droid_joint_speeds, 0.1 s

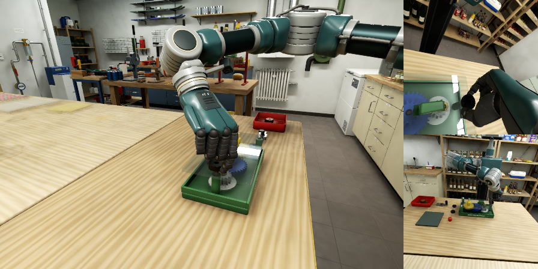R joints 102 24 -106 80 139 -84 -97, 490 -2 91, 1 0 -100, -82 57 -1, 13, tips 15 27 124, 17 65 125, 6 45 62, -10 43 56, -22 42 51. Torso joints 654. Base. Camera 383 331 290, 35 -86 -37, -93 -38 -1

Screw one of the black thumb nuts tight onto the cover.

[0.42, 0.57, -0.45, 0.93, -0.15, 1.69, 1.89, 1.00, 0.000, 0.000, 0.000, 0.000, 0.000, 0.000, 0.000, 0.000, 0.000, 0.000, 0.000, 0.000, 0.000, 0.000, 0.000, -0.002, 0.000, 0.000, 0.00]
